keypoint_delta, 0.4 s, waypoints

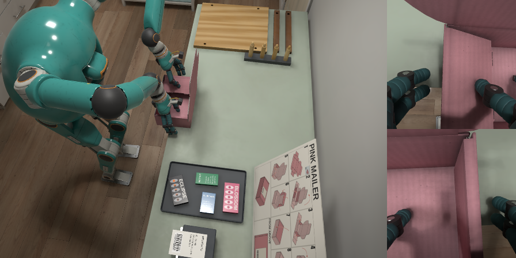R -111 1072 678, 31 94 -11, -14 -7 -99, 101, tips 0 -60 145, 12 58 147, -12 58 146. L -94 1027 867, 41 90 -12, -16 -6 -99, 56, tips 0 38 146, 12 -34 147, -12 -35 147. Base. Camera 1095, -3 86 51, 100 3 0

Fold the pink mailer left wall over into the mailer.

R500505503499504498498497489t500499501i500501500m500500500 L500502501502500505500500496t500499500i500500500m500501500 B500500500
